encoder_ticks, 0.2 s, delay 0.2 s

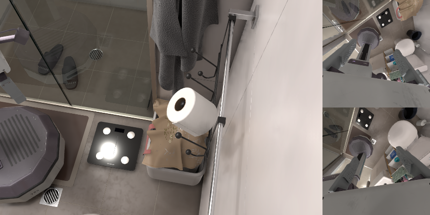R joints 9 147 3 106 -84 57 106, 300 -441 1232, 0 0 -100, 0 -100 0, 104. L joints 148 -11 -138 50 58 106 -81, 438 -84 1323, 0 0 -100, 0 -100 0, 104. Torso joints 688. Camera 375 -965 1869, 25 37 -90, 82 -57 -1
2148,3718,2079,3253,1095,2701,3256,104,3730,1923,475,2618,2713,3253,1121,104,688

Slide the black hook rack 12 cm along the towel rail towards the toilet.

2149,3714,2068,3244,1122,2683,3276,64,3728,1922,481,2613,2704,3260,1117,104,687
